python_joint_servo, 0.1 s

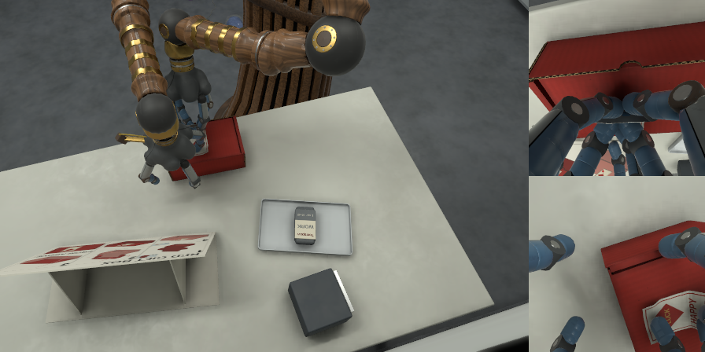R joints -2 39 -59 62 32 -96 -114, 624 68 88, -11 -15 -98, -96 26 7, 120, tips 0 -70 179, 70 0 179, 1 70 178, -69 0 179. L joints 27 55 -119 105 30 -91 87, 512 41 104, 30 23 -93, -95 15 -27, 12, tips 0 22 175, 8 5 178, 0 -10 175, -11 3 176. Torso joints 591. Base. Camera 956 562 992, -41 -26 -87, -54 84 0
right.servo_j([-0.028, 0.681, -1.035, 1.088, 0.562, -1.674, -1.987])
right.gripper.move(0.120)
right.move_thumb(0.000, -0.070, 0.179)
right.move_index(0.070, 0.000, 0.179)
right.move_middle(0.001, 0.070, 0.178)
right.move_ring(-0.069, 0.000, 0.179)
left.servo_j([0.478, 0.952, -2.081, 1.827, 0.527, -1.586, 1.522])
left.gripper.move(0.012)
left.move_thumb(0.000, 0.022, 0.175)
left.move_index(0.008, 0.005, 0.178)
left.move_middle(0.000, -0.010, 0.175)
left.move_ring(-0.011, 0.003, 0.176)
torso.move(0.591)
base.move(0.000, 0.000, 0.000)

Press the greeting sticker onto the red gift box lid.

right.servo_j([-0.023, 0.671, -1.048, 1.099, 0.537, -1.662, -1.972])
right.gripper.move(0.121)
right.move_middle(-0.003, 0.070, 0.180)
right.move_ring(-0.070, 0.000, 0.179)
left.servo_j([0.478, 0.953, -2.081, 1.828, 0.527, -1.586, 1.522])
left.gripper.move(0.000)
left.move_index(-0.003, 0.000, 0.172)
left.move_middle(0.003, -0.005, 0.172)
left.move_ring(-0.004, 0.004, 0.172)
